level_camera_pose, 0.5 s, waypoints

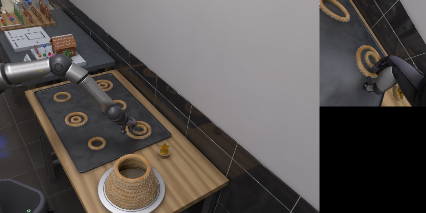R -71 982 1088, -1 100 0, 74 1 67, 13, tips 14 21 91, 14 57 92, 6 37 62, -8 34 55. Base. Camera 1022, 5 60 80, 100 -9 0
R482745522499600500574501567013t500500500i500500500m500500500r500500500 B500500500

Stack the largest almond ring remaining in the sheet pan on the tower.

R482752524500600500573500568013m500500499
